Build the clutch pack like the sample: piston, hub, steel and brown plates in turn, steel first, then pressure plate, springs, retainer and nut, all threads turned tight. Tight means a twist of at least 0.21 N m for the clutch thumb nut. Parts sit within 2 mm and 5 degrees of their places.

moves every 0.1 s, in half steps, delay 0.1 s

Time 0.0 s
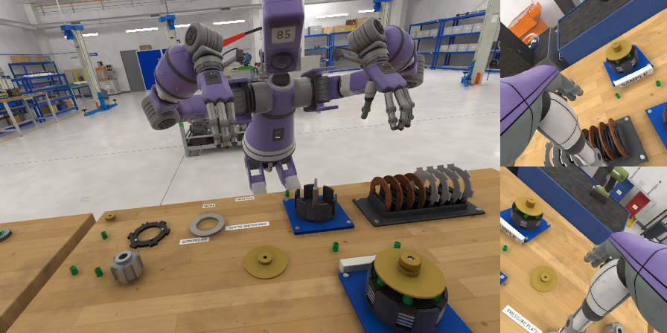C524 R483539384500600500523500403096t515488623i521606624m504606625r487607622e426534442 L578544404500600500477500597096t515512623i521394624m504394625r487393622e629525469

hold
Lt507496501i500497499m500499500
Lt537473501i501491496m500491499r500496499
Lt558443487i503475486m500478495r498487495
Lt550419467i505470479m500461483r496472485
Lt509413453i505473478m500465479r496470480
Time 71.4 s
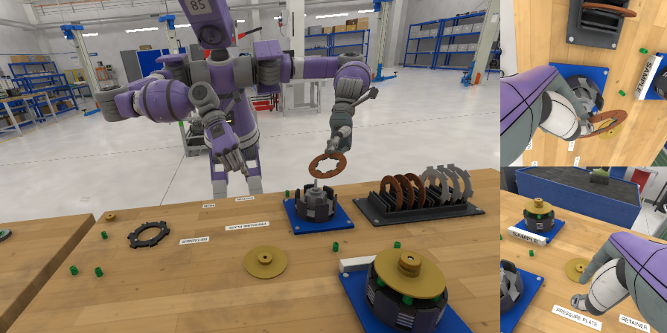C524 R490567394537593503507500400009t515529624i515564626m506544574r490540566e396524437 L549566406439515422484401494000t516461624i517446626m507455563r490457556e596519511

L473526507479486530500
L475532507481488528500
L477538507483490526500
L483548506488492519500
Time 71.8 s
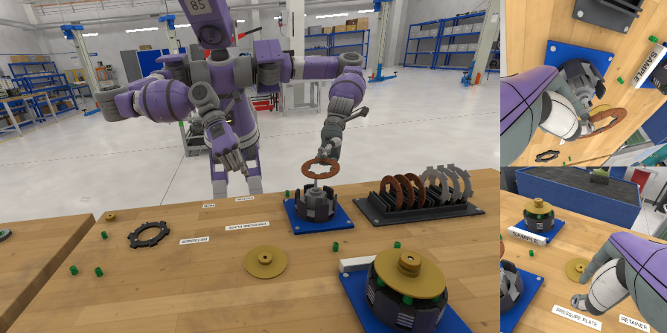C524 R490567394537593502507500400009t515529624i515564626m506544574r490540566e396524437 L544572408446492416505400506000t516461624i517446626m507455563r490457555e596521513

L490554503493496511500
L494554503496498504500
L498548500t500489497
L500528500
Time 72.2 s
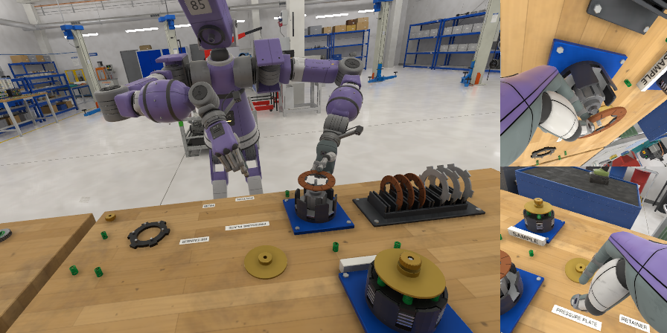C524 R490567394537593502507500400009t515529624i515564626m506544574r490540566e396524437 L542582408448486416510401510000t516461624i517446626m507455563r490457555e595526509

L500510500
hold
hold
hold
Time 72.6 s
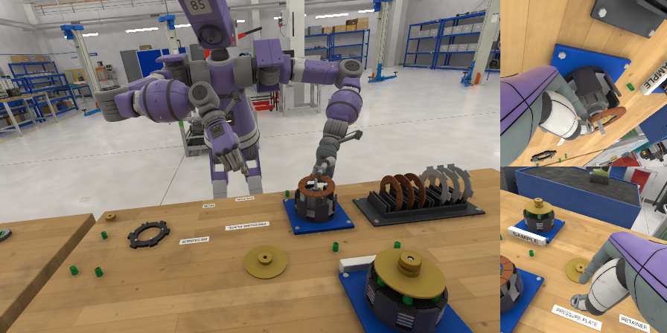C524 R490567394537593502507500400009t515529624i515564626m506544574r490540566e396524437 L542584408448487416510401510000t516461625i517446626m507455563r490457555e595527509

hold
hold
Le499508506
Lt502488496i501510497e497512508
hold
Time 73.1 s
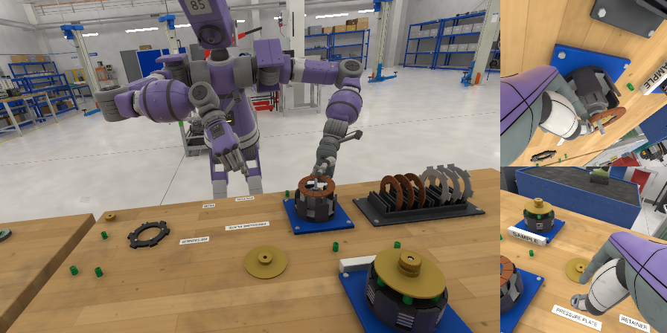C524 R490567394537593502507500400009t515529624i515564626m506544574r490540566e396524437 L543583408448487416510401510000t515461625i517446626m507455563r490457555e595528510

Le497514510
Re500494500
L496506498500502500500e495526513
L493512495494504503500e488552521
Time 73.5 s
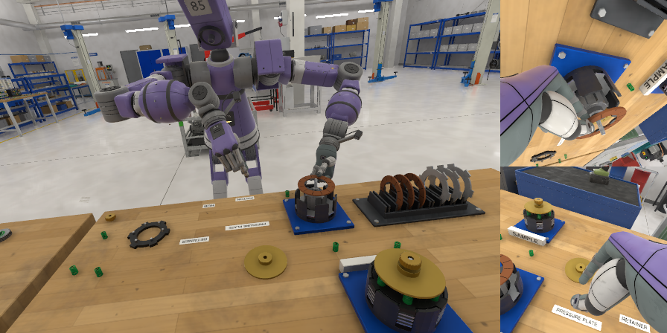C524 R490567394537593503507500400009t515529624i515564626m506544574r490540566e396523436 L542584408448487416510401510000t516461625i516446626m507455563r490457555e594531511

L500526504495504507500e482574534
L508522503492502505500e481562532
L506518503e486542520
L500516500
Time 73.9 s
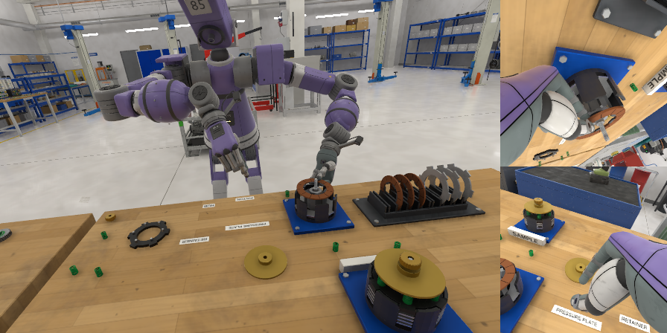C524 R490567394537593502507500400009t515529624i515564626m506544574r490540566e396523437 L543588408446482417513402513000t516461625i516446626m507455563r490457555e591543517

L500516500
L502514500
L500516500
L498520500
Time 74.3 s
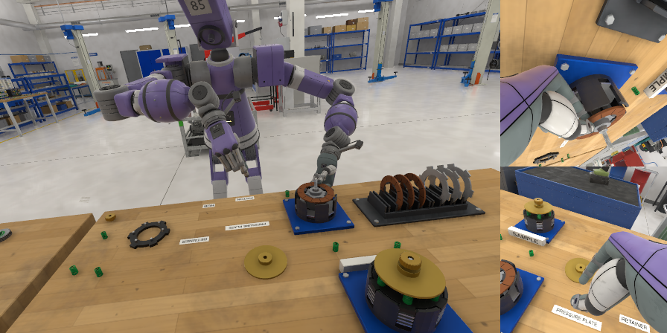C524 R490567394537593502507500400009t515529624i515564626m506544574r490540566e396523436 L543591408446482417513402513000t516461625i516446626m507455563r490457555e590547518

L500522500t500492497i501507497
L500514500t500498499i500502499
L500502500t501500500i500499500
L500496502t501499500i500497501
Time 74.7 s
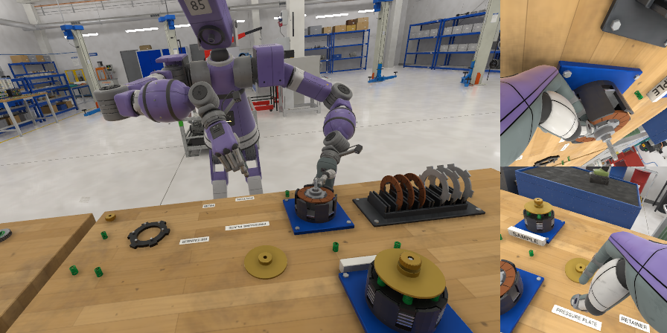C524 R490567394537593502507500400009t515529624i515564626m506544574r490540566e396523436 L542594408446482417513402513000t515463625i516447625m507455563r490457555e588549518

Lt501500500i500496501
L500498500t500501499i499496500
Lt500505499i499494499m500500502r500501502
Li499494499m500501505r500502506
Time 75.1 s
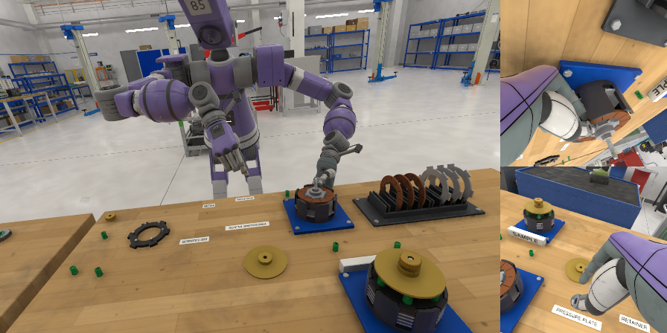C524 R490567394537593502507500400009t515529624i515564626m506544574r490540566e396523436 L542593409446482417513402513000t516464625i516444626m507455563r490457556e589549518

Lt499503500i499493500m500503506r500503507
L500502502i499492501m500501506r500502506
L505504513i499491502r500501505
L511502525m500499504
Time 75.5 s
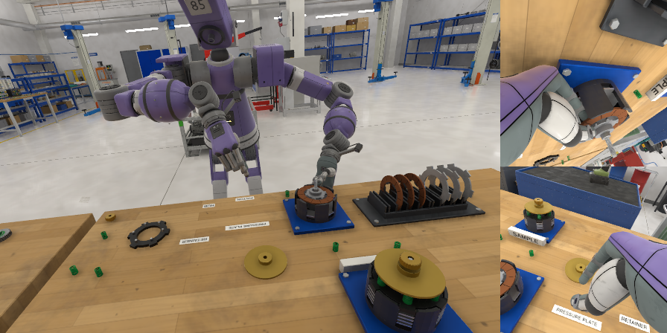C524 R490567394537593502507500400009t515529624i515564626m506544574r490540566e396523436 L543593409446482417512402513003t515468625i516443624m507457570r490460563e589548519

L513500531i499492502
L513490529i499497501
L513472527i500502500m499500502
L516456522500500498500i500504500
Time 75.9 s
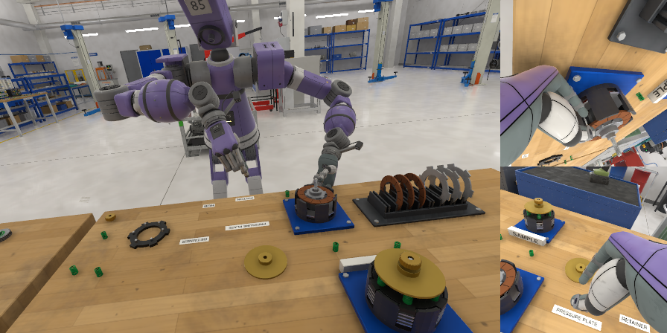C524 R490567394537593503507500400009t515529624i515564626m506544574r490540566e396523436 L546592415447482417512402513007t515468625i515435626m507456573r490460566e590545525

L524452516505502491500i500504499
L533456509508504485500
L536460502510508481500
L542468498514510476500e509448493
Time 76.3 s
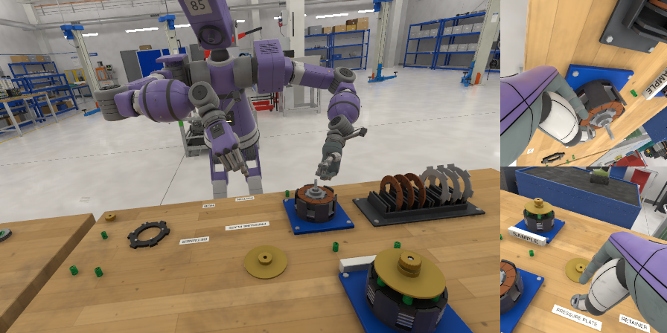C524 R490567394537593503507500400009t515529624i515564626m506544574r490540566e396523436 L551583418444490418505401509005t515468625i515439625m506457574r490460566e595528524

L550476493517510470500
L557480488517510466500
L559484488518510466500
L557482488518510466500
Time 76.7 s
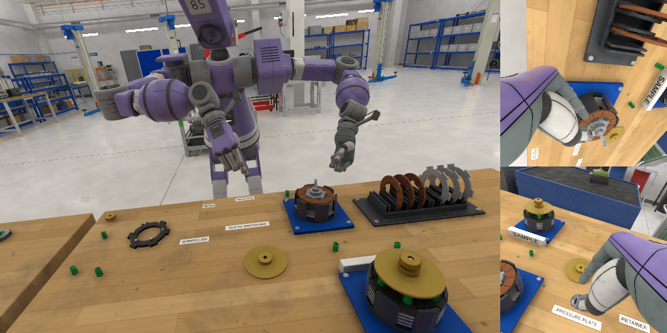C524 R490567394537593502507500400009t515529624i515564626m506544574r490540566e396523437 L561579416438511423484401498005t515468625i516440625m506457574r490460566e596523522

L555482488518510466500
L553482488518510466500
L553484488518510466500
L555484486518510466500
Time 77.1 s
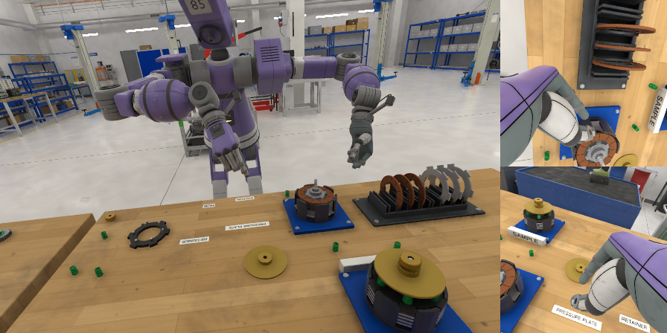C524 R490567394537593502507500400009t515529624i515564626m506544574r490540566e396523437 L572576414438536430461409488005t515468625i516440625m506457574r490460566e596518517

L553482486518510466500
L551484487518510466500
L551484489518510466500
L551484489518510466500e496468458
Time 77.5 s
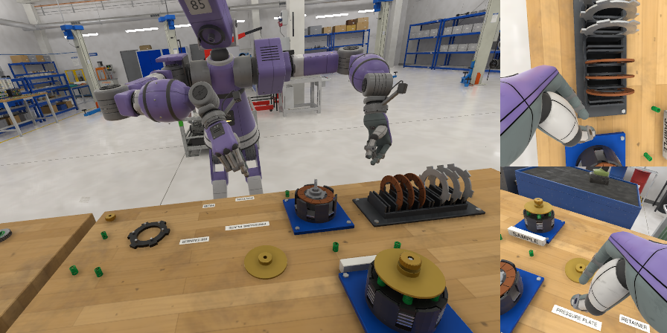C524 R490567394537593502507500400009t515529624i515564626m506544574r490540566e396523437 L583574412445559441438424481005t515468625i516440625m506457574r490460566e596510508

L551484487518510466500e491468457
L551484487518510466500e489466453
L551484487518510466500e487466453
L551486489518510466500e485468453
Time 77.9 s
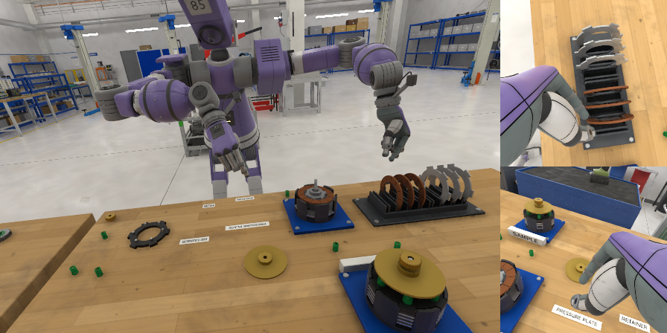C524 R490567394537593502507500400009t515529624i515564626m506544574r490540566e396523437 L594571409458577453421443478005t515468625i516440625m506457574r490460566e593504499

L549488487518510466500e483472456
L551486487518510466500e483478454
L549488487518510466500
L549486487518510466500
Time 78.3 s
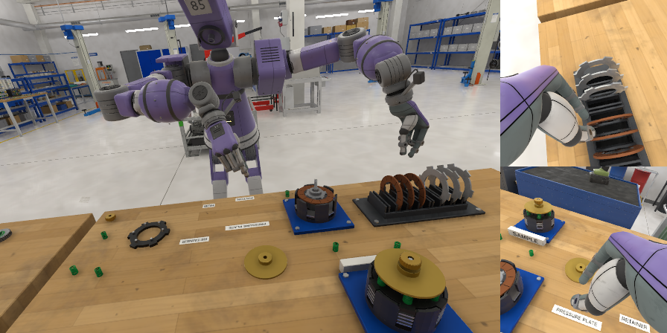C524 R490567394537593502507500400009t515529624i515564626m506544574r490540566e396523437 L605569407475591466408467478005t515468625i516439625m506457574r490460566e590499490

L549494489518510466500
L547504489518510466500
L539520490515510470500
L525538493510506481500
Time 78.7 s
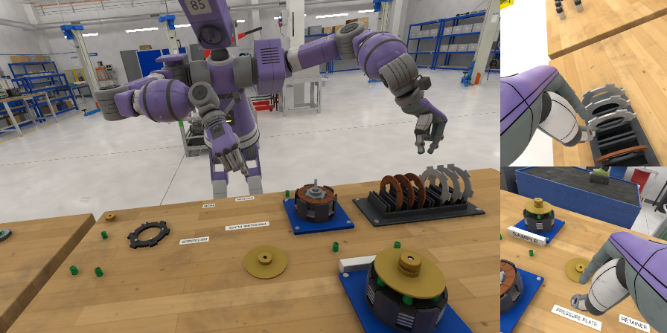C524 R490567394537593502507500400009t515529624i515564626m506544574r490540566e396523437 L616569405496598480402492483005t515468625i516439625m506457574r490460566e585497481

L512542499
L504528500500500498500
hold
hold
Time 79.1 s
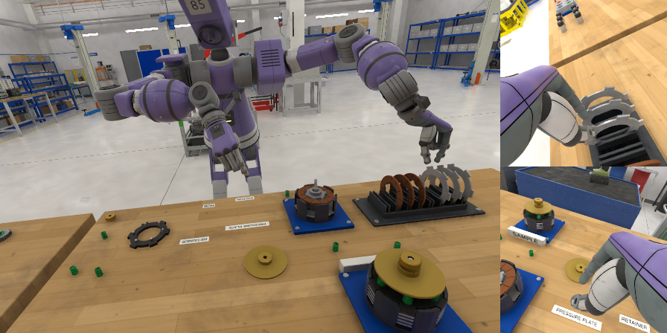C524 R490567394537593502507500400009t515529624i515564626m506544574r490540566e396523437 L618575404501598482401498484005t515468625i516440625m506457574r490460566e584499479

R522510502499500506500 L498514498
R549520503499500514500 L498528498
R579532506498500522500 L500538498
R595538506497498526500 L502534500t500497500i500502500
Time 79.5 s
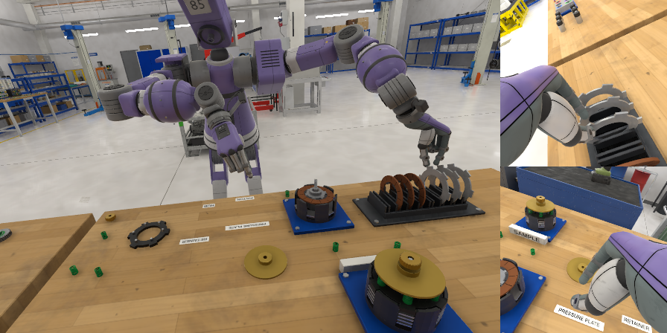C524 R496570395531595502507500400009t515529624i515564626m506544574r490540566e408523434 L618579404501598482401498484005t515468625i516440625m506457574r490460566e584501477

R606542509497498528500e644498493 L500522500t500495500i500504500
R604542509497500528500 Lt500495500
R599538508495500527500e643518521 Lt500495500i500504500
R589538509497498524500e630526532 Lt500495500i500504500
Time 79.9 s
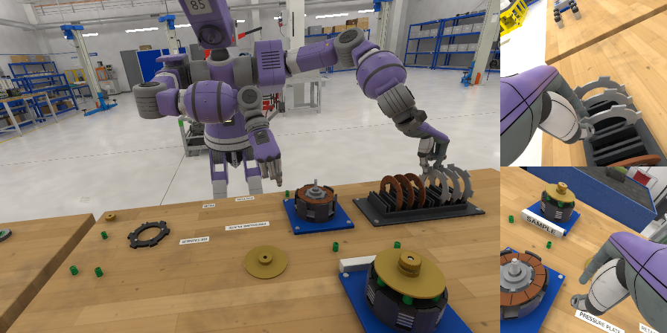C524 R516579396512599501508500400009t515529624i515564626m506544574r490540566e437525434 L618583404501598482401498484000t515463625i516443625m506457574r490460566e584502476

R565532507498498518500e598522534 Lt500495500i501504500
R541524504497500510500e563520527 Lt500497500i500504500
R518526502498500504500e532526517 Lt501495498i501504498m500500499
R506526499e511528509 Lt501491496i501509496m501500497r500499498
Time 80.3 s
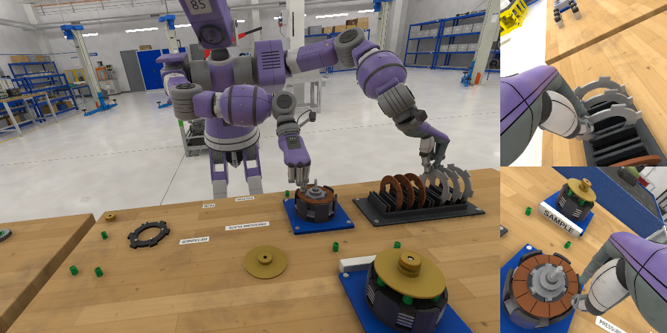C524 R528585397500600500509500400009t515529624i515564626m506544574r490540566e452530439 L618583404501598482401498484000t515460625i516445626m506457574r490460566e583502476

R500520498 Lt501489496i502510496r500500497
R500516500 Lm500500497r500500497
R498514500 Lm500500497r500500497
R500512500 Lm500500497r500500497
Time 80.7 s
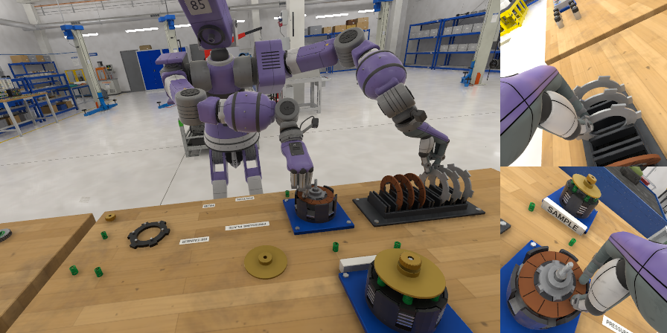C524 R528589397500600500509500400009t515529624i515564626m506544574r490540566e452533440 L618583404501598482401498484000t515459624i517446626m506456571r490460563e584502476

R500492500 Lm500500497r500500497
R500470500
R500450500 Lm500500497r500499497
R500440500
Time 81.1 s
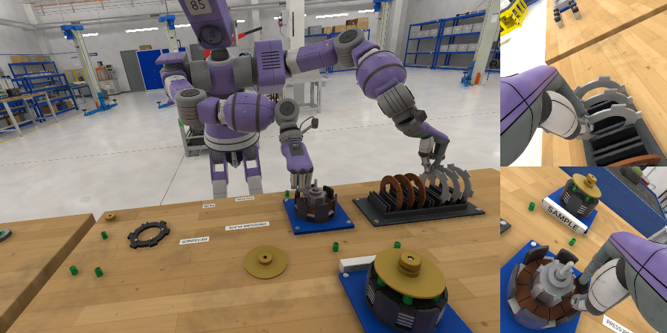C524 R528586397500600500509500400009t515529624i515564626m506544574r490540566e452530439 L618583404501598482401498484000t515459624i517446626m506456568r490460559e584502476

R500440500 Lm500500497r500499498
R500450500e499460494
R500470500 Lm500499498r500499499
hold
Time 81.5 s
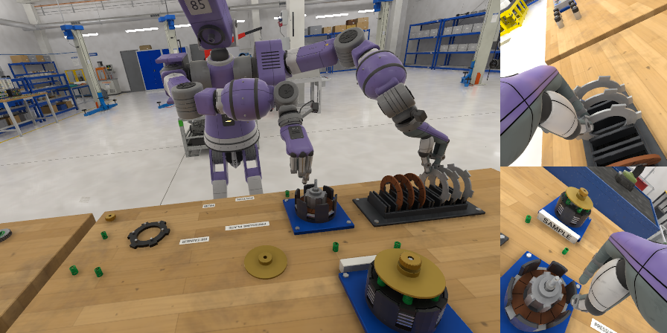C524 R528575397500600500509500400009t515529624i515564626m506544574r490540566e451524438 L618583404501598482401498484000t515459624i517446626m506456564r490458557e583502476

hold
hold
R480496498500500496500 L500476500
R455492497501502488500 L500448500
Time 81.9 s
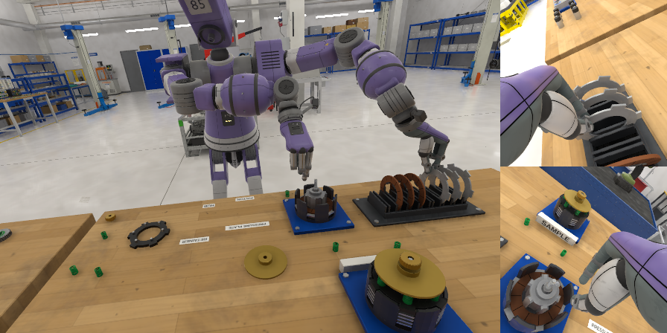C524 R528574397500600500509500400009t515529624i515564626m506544574r490540566e450524438 L618582404501598482401498484000t515459624i517446626m506455564r490458556e584501477

R427488494502502480500 L498416498
R409486494503502476500e372510471 L498396500
R399484493503500474500e361510481 L496386502500500502500
R396482491503500472500e357514495 L493392507497498506500
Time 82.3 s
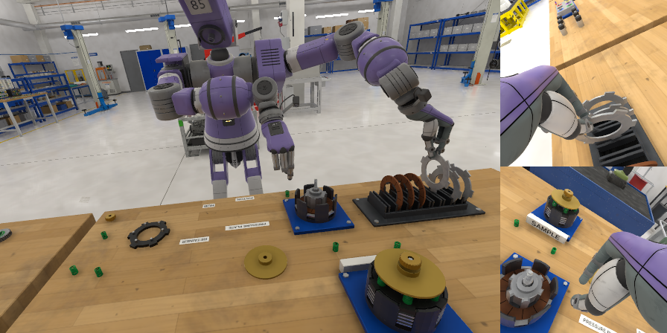C524 R513572396515599501508500400009t515529624i515564626m506544574r490540566e425526433 L618565404501598482401498484000t515459624i517446626m506455564r490458556e585494482

R403482492503502474500e368516508 L477426514490494517500
R409486494503502476500e381516519 L464464524485490526500
R427490496504500479500e406512520 L459494532481488532500
R449492495503500486500 L459504532479488532500
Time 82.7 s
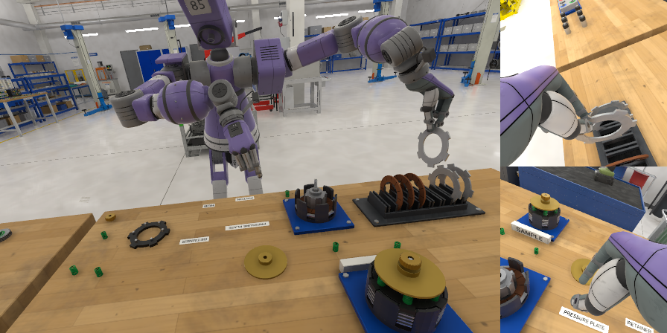C524 R494568395533595502507499400009t515529624i515564626m506544574r490540566e401529436 L612552408489596474403484480000t515459624i517446626m506455564r490458556e589493492

R474496497 L459510530482488534500
L459508529482488534500t502490497m500500499r500499499
R500500500500500500500 L459510530481488532500
L457510533481488532500
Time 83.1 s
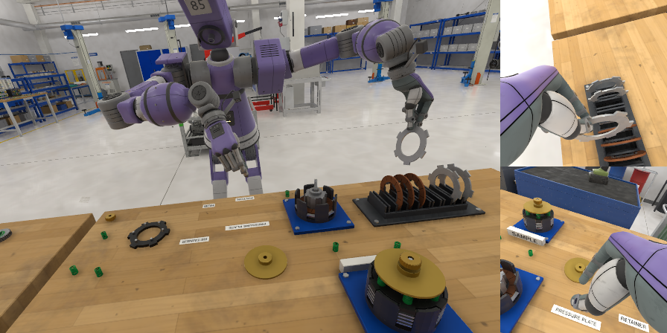C524 R490567394537593502507500400009t515529624i515564626m506544574r490540566e397529437 L603553414470587460412459476000t515459624i517446626m506455563r490457556e594501504

L457510531481490532500
L457510531479490532500
L457510529480488534500
L455512529482488534500
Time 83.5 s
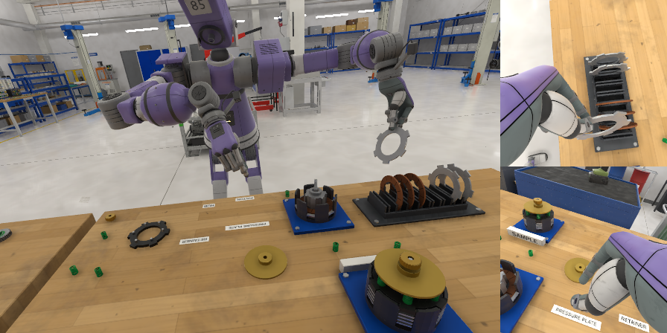C524 R490567394537593502507500400009t515529624i515564626m506544574r490540566e397530437 L594555420456571446426437477000t515459625i517446626m506455563r490457555e596516516

L454512523481490532500
L452514519481490532500t503490496
L447516514480490534500e484568542
L445518508480492534500
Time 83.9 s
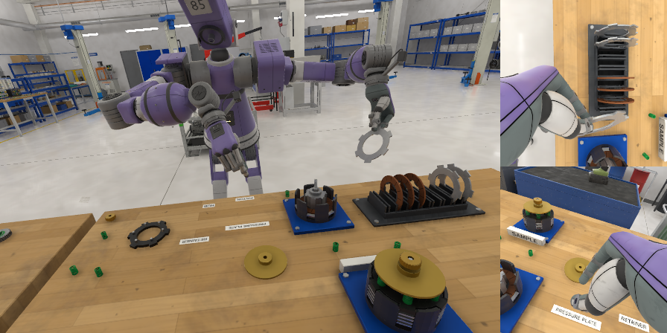C524 R490567394537593502507500400009t515529624i515564626m506544574r490540566e397530437 L584557424446552434445419481000t515459624i517446626m506455563r490457555e594531525

L441520498480494534500
L436522489480494534500
L433526477477494533500
L428530467477496533500
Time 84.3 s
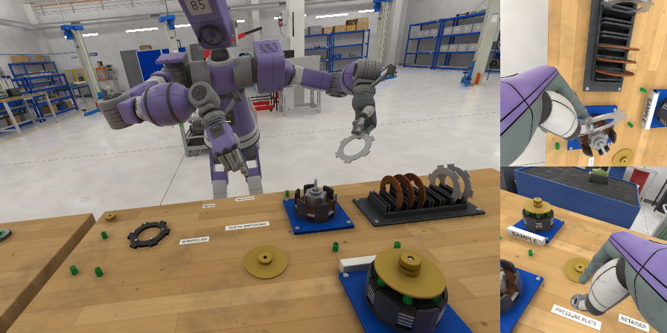C524 R490567394537593502507500400009t515529624i515564626m506544574r490540566e397529437 L571560423440528425467406491000t515459624i517446626m506455563r490457555e590542530

L428530461477498533500
L423530458478498535500
L423532460477496533500
L425534460479496532500
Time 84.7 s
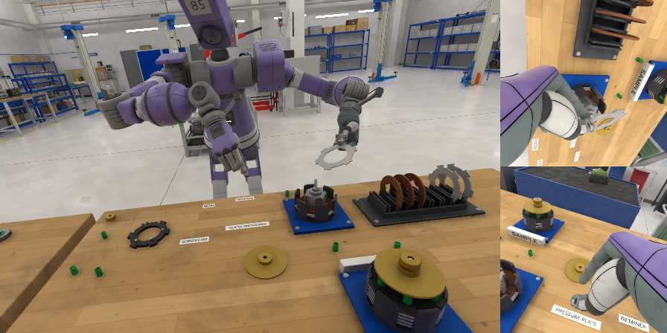C524 R490567394537593502507500400009t515529624i515564626m506544574r490540566e397529437 L555565415438501421490401506000t515459624i517446626m506455563r490457555e587551528

L436538465481498528500
L449546471484498522500
L470554483491498511500
L487558493496500504500
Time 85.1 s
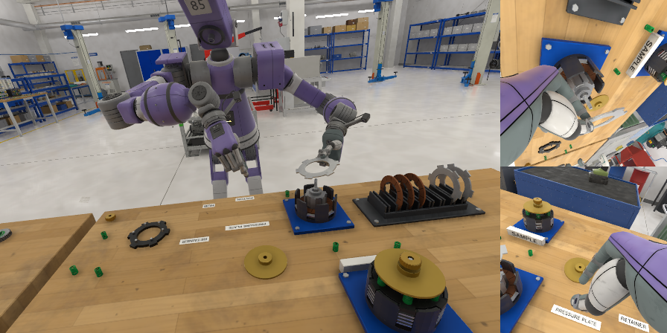C524 R490567394537593502507500400009t515529624i515564626m506544574r490540566e397529437 L543573408441481421508402518000t515460624i517446626m506455563r490457555e579563525

L496558498498500502500
L500550500
L500532500
hold
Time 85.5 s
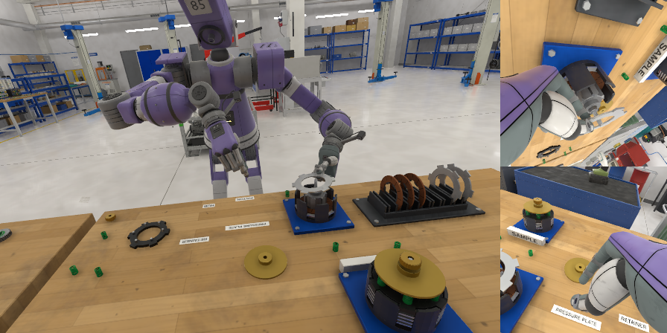C524 R490567394537593502507500400009t515529624i515564626m506544574r490540566e397530437 L543584408442479421510402519000t516460624i517446626m506455563r490457555e575568526

hold
hold
L498502502504494504500
L498504504507486505500
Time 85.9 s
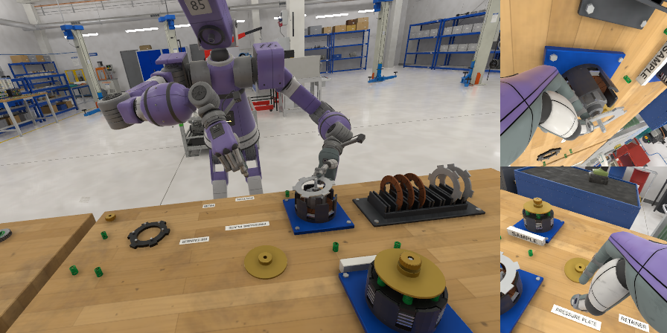C524 R490567394537593502507500400009t515529624i515564626m506544574r490540566e397529437 L543584408442479421510402518000t516460624i517446626m506455563r490457555e575568526

L497506506509480507500
L495508507509478509500
L496508504507480509500
L498512502505486508500
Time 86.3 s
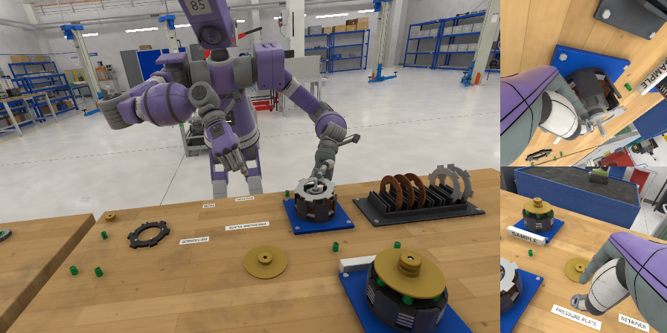C524 R490567394537593502507500400009t515529624i515564626m506544574r490540566e397530437 L542586409455482413513402514000t516460624i517446626m506455563r490457555e573569529

L498516502e492506505
L498520502e496502502
L500520500e498502500
L500520500e496504500
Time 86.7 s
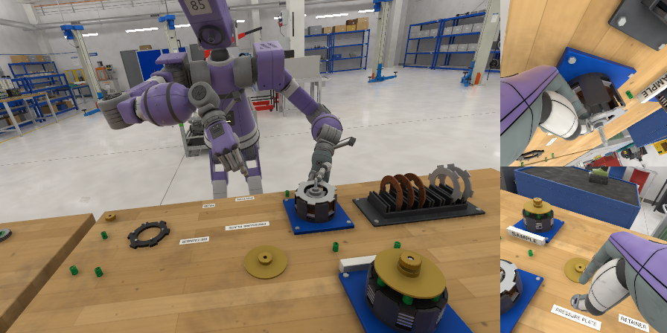C524 R490567394537593502507500400009t515529624i515564626m506544574r490540566e397529437 L542589409459482411515402513000t516460624i517446626m506455563r490457555e572571529

L500520500e496504500
L500520502t502492498i501508497e494504501
Lt500497499i500503499e496502500
L500500500t500501500i500499500
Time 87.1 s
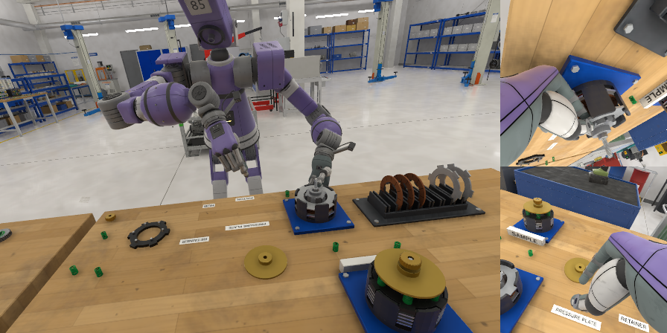C524 R490567394537593502507500400009t515529624i515564626m506544574r490540566e397529437 L542593409459482411515402513000t516460625i517446625m506455563r490457555e571571529

L500494500i500498500
Lt500501500i500498500
Lt500502500i500498500
Lt500505500i499496500m500500502r500501502
